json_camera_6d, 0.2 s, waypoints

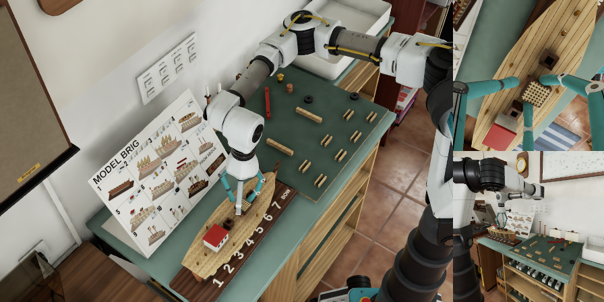R 37 142 1376, -2 68 73, 81 44 -39, 36, tips 0 -23 199, 23 12 200, -22 12 200. Base. Camera 2112, -6 -64 -76
{"arm": {"position": [0.037, 0.142, 1.376], "rotation": [0.591, -0.585, 0.555, 0.807, 0.444, -0.390], "gripper": 0.036, "thumb": [0.000, -0.023, 0.199], "index": [0.023, 0.012, 0.200], "middle": [-0.022, 0.012, 0.200]}, "base": [0.000, 0.000, 0.000]}

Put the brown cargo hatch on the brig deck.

{"arm": {"position": [0.027, 0.144, 1.378], "rotation": [0.558, -0.647, 0.520, 0.823, 0.350, -0.448], "gripper": 0.021, "thumb": [0.000, -0.023, 0.199], "index": [0.011, 0.010, 0.197], "middle": [-0.011, 0.010, 0.197]}, "base": [0.000, 0.000, 0.000]}
